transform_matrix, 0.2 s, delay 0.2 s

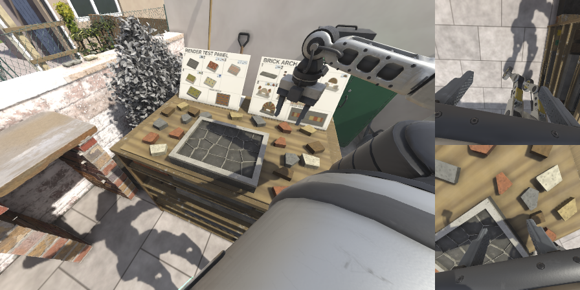R 283 -484 202, 1 0 -100, -98 -19 -1, 63. L 330 400 359, 0 0 -100, 33 -94 0, 110. Base. Head -37 47. Camera 103 -48 497, 54 -41 -73, -60 -80 0
right matrix: 0.188 -0.982 0.007 0.283 -0.982 -0.188 0.000 -0.484 0.001 -0.007 -1.000 0.202; gripper: 0.063
left matrix: 0.944 0.329 -0.001 0.330 0.329 -0.944 0.004 0.400 0.000 -0.004 -1.000 0.359; gripper: 0.110
base: 0.000 0.000 0.000
head: -0.648 0.821

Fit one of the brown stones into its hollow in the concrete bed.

right matrix: -0.157 -0.988 0.002 0.221 -0.988 0.157 -0.004 -0.585 0.003 -0.003 -1.000 0.135
left matrix: 0.944 0.329 -0.001 0.330 0.329 -0.944 0.005 0.400 0.000 -0.005 -1.000 0.359
head: -0.647 0.821
